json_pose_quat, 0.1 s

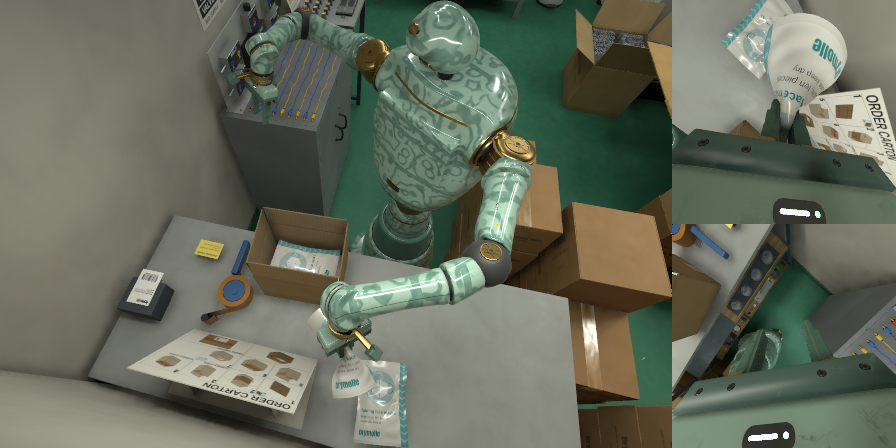R 377 -403 355, 26 0 -96, 0 -100 0, 50. L 610 319 300, 15 19 -97, 98 -16 12, 12. Base. Camera 695 420 1148, -29 -39 -87, -79 62 -2
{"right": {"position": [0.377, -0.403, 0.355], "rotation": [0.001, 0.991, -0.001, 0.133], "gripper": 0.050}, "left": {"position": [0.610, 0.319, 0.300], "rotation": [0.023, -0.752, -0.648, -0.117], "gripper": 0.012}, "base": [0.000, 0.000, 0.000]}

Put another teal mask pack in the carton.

{"right": {"rotation": [0.000, 0.991, -0.001, 0.133]}, "left": {"position": [0.603, 0.274, 0.336], "rotation": [0.024, -0.709, -0.697, -0.102], "gripper": 0.007}}
